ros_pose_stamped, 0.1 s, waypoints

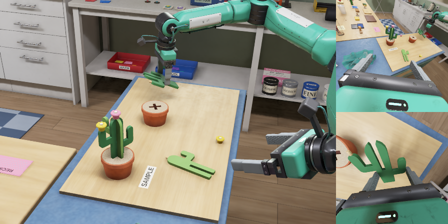R 692 -362 109, 4 -5 -100, 44 -89 6, 78. L 414 355 301, 71 -54 -45, -60 -80 1, 110. Base. Camera 517 1002 750, 10 -86 -50, -99 -13 3
right_pose: {position: {x: 0.6923, y: -0.3618, z: 0.1094}, orientation: {x: 0.973, y: 0.228, z: 0.016, w: 0.029}}
right_gripper: {position: 0.0777}
left_pose: {position: {x: 0.4137, y: 0.3549, z: 0.3014}, orientation: {x: 0.809, y: -0.264, z: 0.497, w: 0.171}}
left_gripper: {position: 0.1100}
base: {forward: 0.0000, left: 0.0000, turn_left: 0.000}

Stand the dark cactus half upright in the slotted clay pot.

right_pose: {position: {x: 0.7104, y: -0.2492, z: 0.1739}, orientation: {x: 0.930, y: 0.179, z: 0.319, w: -0.044}}
right_gripper: {position: 0.0678}
left_pose: {position: {x: 0.4143, y: 0.3549, z: 0.3013}, orientation: {x: 0.809, y: -0.264, z: 0.497, w: 0.170}}
base: {forward: -0.0005, left: 0.0000, turn_left: 0.000}
